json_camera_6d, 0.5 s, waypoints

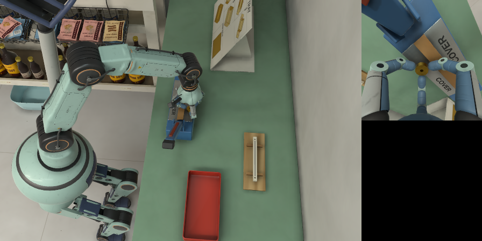R 37 -43 1512, 4 54 84, -20 -82 54, 30, tips 0 -23 132, 20 12 132, -20 11 132. Base. Camera 1334, -4 -54 -84
{"arm": {"position": [0.037, -0.043, 1.512], "rotation": [-0.978, 0.192, -0.081, -0.205, -0.817, 0.539], "gripper": 0.030, "thumb": [0.000, -0.023, 0.132], "index": [0.020, 0.012, 0.132], "middle": [-0.020, 0.011, 0.132]}, "base": [0.000, 0.000, 0.000]}

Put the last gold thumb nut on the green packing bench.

{"arm": {"position": [0.037, -0.042, 1.513], "rotation": [-0.660, -0.617, 0.429, 0.750, -0.570, 0.335], "gripper": 0.030, "thumb": [0.000, -0.024, 0.132], "index": [0.020, 0.012, 0.132], "middle": [-0.020, 0.011, 0.133]}, "base": [0.000, 0.000, 0.000]}
